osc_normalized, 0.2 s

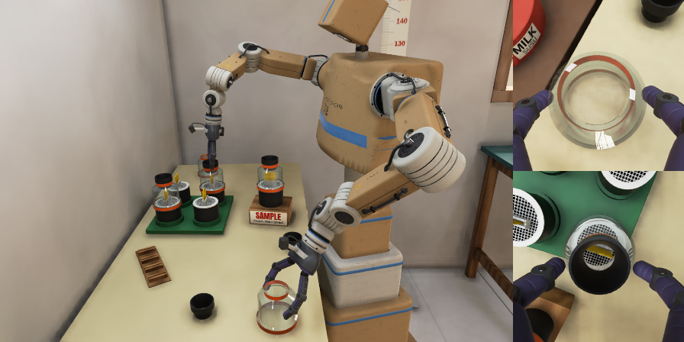R 488 -223 951, 14 0 -99, 1 -100 0, 67, tips 0 -41 145, 0 43 146. L 400 406 824, 62 14 -77, 21 -98 0, 88, tips 0 51 146, 0 -54 147. Base. Camera 566 1092 1431, -17 -91 -37, -98 20 -4

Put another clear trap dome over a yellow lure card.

[-0.003, -0.050, 0.125, -0.015, -0.024, -0.027, -0.20, 0.000, 0.000, 0.000, 0.000, -0.007, 0.003, -0.003, -0.001, -0.002, 0.000, 0.000, 0.000, -0.14, 0.000, 0.042, 0.003, 0.000, 0.015, 0.000, 0.000, 0.000, 0.000]
